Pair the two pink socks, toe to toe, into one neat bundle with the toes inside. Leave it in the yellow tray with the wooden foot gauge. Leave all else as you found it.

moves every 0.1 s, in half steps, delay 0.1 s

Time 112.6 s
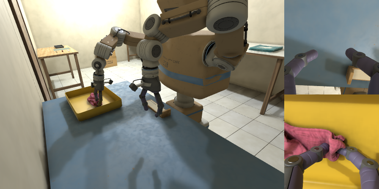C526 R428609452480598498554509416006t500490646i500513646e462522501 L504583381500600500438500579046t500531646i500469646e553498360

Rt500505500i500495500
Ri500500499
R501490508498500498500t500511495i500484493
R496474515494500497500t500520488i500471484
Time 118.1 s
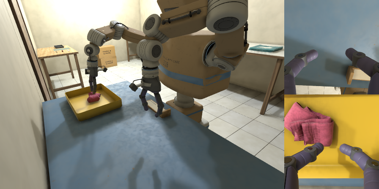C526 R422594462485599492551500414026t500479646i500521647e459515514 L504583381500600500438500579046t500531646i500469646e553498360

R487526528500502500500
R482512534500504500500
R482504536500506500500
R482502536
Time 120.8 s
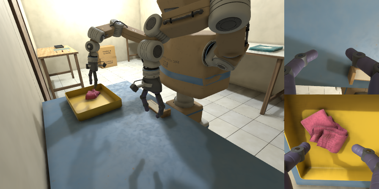C526 R419591481485598490557500418073t500454646i500544647e457511534 L505583379500600500438500579046t500531646i500469646e554498359

R586494458500462500500 L512498483
R586494458500462498500i500501500e506486485 L510498481
R588494458500462498500 L510496481
R588496460500462498500 L510496483
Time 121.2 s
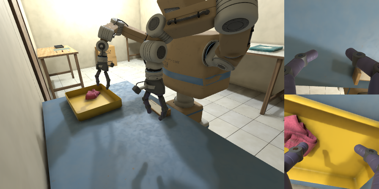C526 R436590473488598486577501436077t500453646i500546647e458509533 L507583375500600500439500579046t500531646i500469646e557498357

R586496458498462498500 L512498483
R586498458498462498500 L512498483
R586498460500462500500 L512498483
R586498460500462500500 L510498483
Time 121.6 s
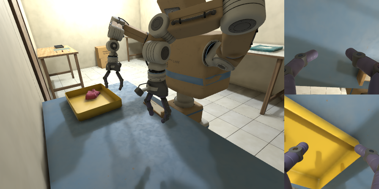C526 R454590464492598483592500460077t500453646i500547647e460507528 L509583371500600501438499579046t500531646i500469646e560499355

R584500461498462498500e511494457 L510498483
R584504459498462498500e513494452 L510498483
R586506458498462498500 L510496483
R584506461498464498500 L510496485
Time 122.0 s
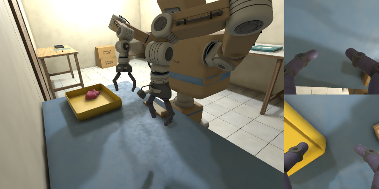C526 R472591455497598481599500487077t500453646i500547647e462505518 L511583367500600501438500579046t500531646i500469646e562500353

R584506461498464500500 L510498485
R582506461500464500500 L512498485
R586508460500462498500 L512496483
R584508461498462498500 L510496483
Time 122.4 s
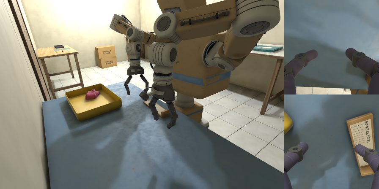C526 R490593446502598481599501514077t500453646i500547647e467505506 L513583363500600501438499579046t500531646i500469646e565500352

R580506463498464500500 L508498485
R576506463498466500500 L509498487
R561504471498472498500e534502458 L509496489
R542502481498480498500 L505496493
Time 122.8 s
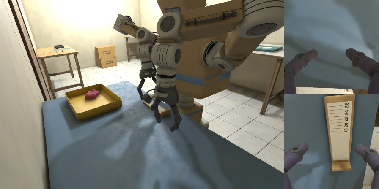C526 R508595437507598482592500539077t500453646i500547647e474507493 L515584359500600501438499579046t500531646i500469646e567501350

R523500493
hold
R500498502500500500500
hold
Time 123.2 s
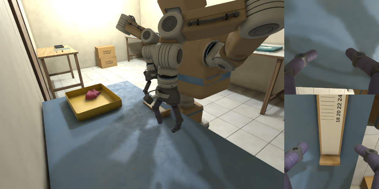C526 R514595435510598482588500548077t500453646i500547647e478506489 L516583358500600500438500579046t500531646i500469646e568501350

hold
hold
hold
R501496506
R499496506
